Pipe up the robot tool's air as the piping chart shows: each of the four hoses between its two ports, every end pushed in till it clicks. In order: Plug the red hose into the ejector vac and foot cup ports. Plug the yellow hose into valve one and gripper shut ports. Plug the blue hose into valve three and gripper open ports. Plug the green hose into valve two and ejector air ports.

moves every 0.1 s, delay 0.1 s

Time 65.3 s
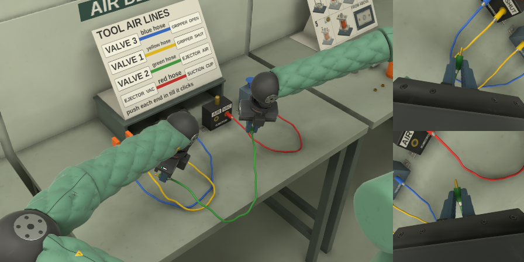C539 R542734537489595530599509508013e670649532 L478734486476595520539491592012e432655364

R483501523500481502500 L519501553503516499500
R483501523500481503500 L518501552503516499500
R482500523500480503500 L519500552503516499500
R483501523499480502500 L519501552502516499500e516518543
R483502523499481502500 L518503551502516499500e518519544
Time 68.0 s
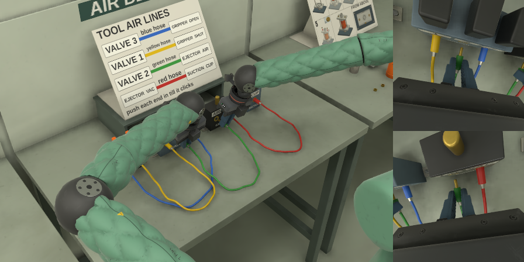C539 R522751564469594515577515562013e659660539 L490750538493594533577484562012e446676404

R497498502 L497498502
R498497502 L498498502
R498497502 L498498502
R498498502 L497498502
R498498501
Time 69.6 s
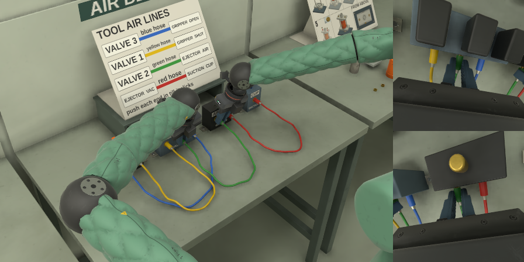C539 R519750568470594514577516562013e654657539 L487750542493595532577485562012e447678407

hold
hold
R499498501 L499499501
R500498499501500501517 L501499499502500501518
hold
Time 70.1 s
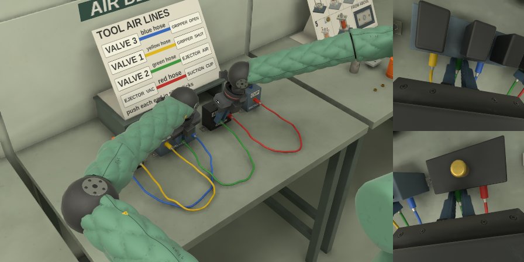C539 R519750568470594514577516562013e653656539 L486750542493594532577485562012e447678407

R500498499 L501498499501500500500
hold
R502494496 L501494496
R505482492 L504483492
R509469488501500500510 L508469488500500500509
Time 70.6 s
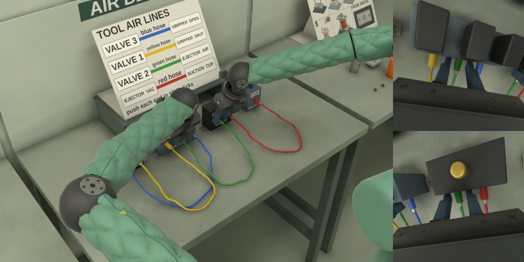C539 R518750569469594515577516562030e654656538 L487750543493594533577484562030e447678406

R514457485 L510458482499500501500
R520453484501500498527 L509453476499500502527e502475492
R528455486503500496500 L507455469497500503500e501472487
R534458487504500495533 L504457463496500505533
R537461488504501494500 L502461461495500506500
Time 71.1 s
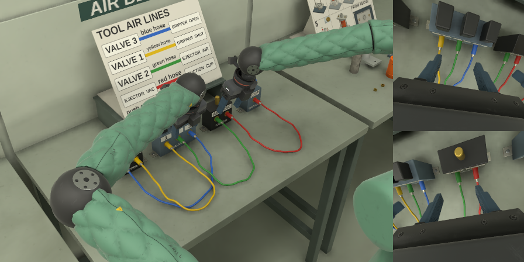C539 R529729562472594518577511562077e669649532 L491729531489594531578488562076e446661397

R537462489504501493522 L501461461495500506523
R531468490504500494500e517496492 L501468467496500504500
R524475492503500496500e513500495 L500475474496500503500
R514486495502500497500 L500487485497500502500
R505494499 L500493494
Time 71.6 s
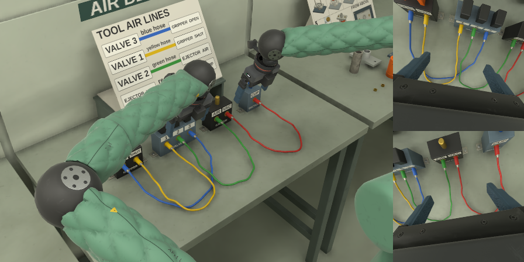C539 R544714557479595524578501562110e681647527 L492713515481595524578499562110e446650388

hold
hold
hold
hold
R502497497 L501498497
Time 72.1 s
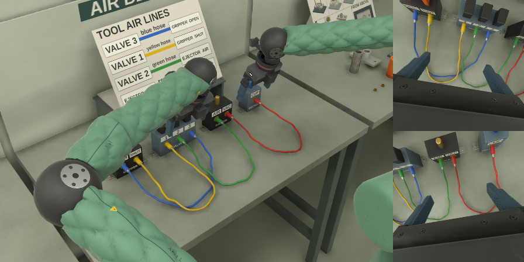C539 R545713557480595525578500562110e681647527 L491713515481595524578500562110e446650388

R502497497 L501498497
R501497498
hold
hold
hold
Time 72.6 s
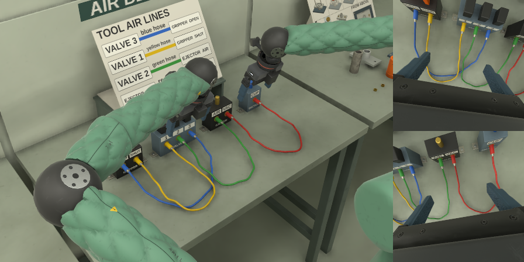C539 R545713557480595525578500562110e681647526 L492713514481595524578500562110e446650388

hold
hold
hold
hold
hold
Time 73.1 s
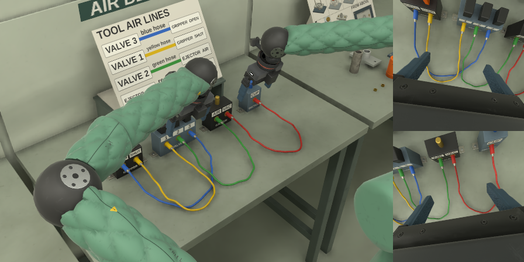C539 R545713557480595525578500562110e681647526 L492713514481595524578500562110e446650388

done
